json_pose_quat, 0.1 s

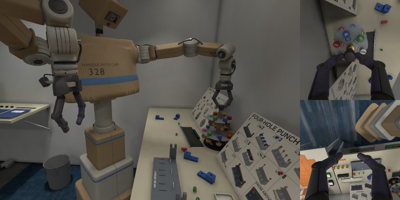R 347 -253 1097, 0 0 -100, -57 82 0, 38, tips 0 -27 146, 0 27 147. L 451 521 1033, 0 1 -100, -71 -71 0, 25, tips 0 21 146, 0 -21 146. Base. Camera 830 -371 1291, -72 64 -26, 66 75 1
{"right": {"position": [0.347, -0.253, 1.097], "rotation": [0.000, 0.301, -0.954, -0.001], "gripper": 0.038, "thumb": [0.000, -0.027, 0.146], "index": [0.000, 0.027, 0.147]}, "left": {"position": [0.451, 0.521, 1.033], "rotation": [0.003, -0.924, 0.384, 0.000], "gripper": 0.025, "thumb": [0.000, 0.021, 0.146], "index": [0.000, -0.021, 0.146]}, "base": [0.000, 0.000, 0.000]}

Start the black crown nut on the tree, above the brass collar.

{"left": {"rotation": [0.002, -0.925, 0.380, 0.001], "gripper": 0.010, "thumb": [0.000, 0.008, 0.142], "index": [0.000, -0.002, 0.139]}}
